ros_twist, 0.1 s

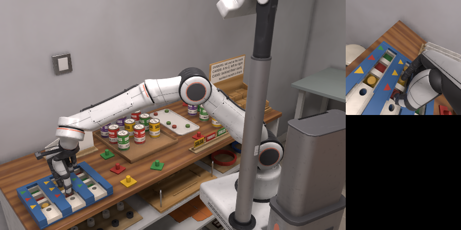R 349 669 51, -13 -3 -99, 95 28 -13, 26, tips 21 33 177, 21 100 178, 9 61 105, -14 57 93, -30 55 85. Base. Camera -713 709 820, 82 -38 -44, -42 -91 0

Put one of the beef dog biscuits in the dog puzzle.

twist: {linear: {x: -0.014, y: -0.027, z: -0.001}, angular: {x: 0.00, y: 0.00, z: 0.00}}
gripper: {position: 0.027}
thumb: {thumb_x: 0.000, thumb_y: 0.000, thumb_z: 0.000}
index: {index_x: 0.000, index_y: 0.000, index_z: 0.000}
middle: {middle_x: 0.000, middle_y: 0.000, middle_z: 0.000}
ring: {ring_x: 0.000, ring_y: 0.000, ring_z: 0.000}
little: {little_x: 0.000, little_y: 0.000, little_z: 0.000}
cmd_vel: {linear: {x: 0.000, y: 0.000}, angular: {z: 0.00}}
